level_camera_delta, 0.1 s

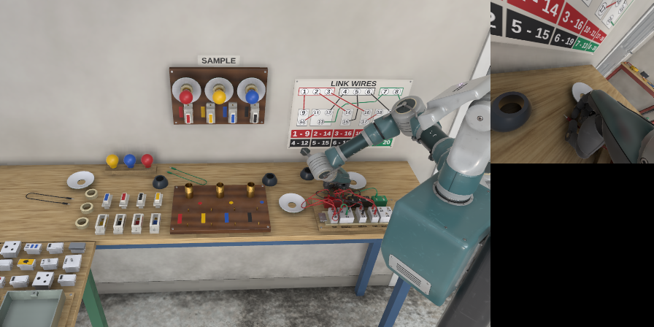R 363 1069 1197, 3 99 13, 84 -10 53, 0, tips 18 39 102, 18 60 108, 6 44 74, -10 40 66, -21 39 60. Base. Camera 1916, 2 63 78, 100 -3 0

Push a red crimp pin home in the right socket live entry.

R501504499499500500506t500492506i500500501m500500500r500500500l500500500 B500500500
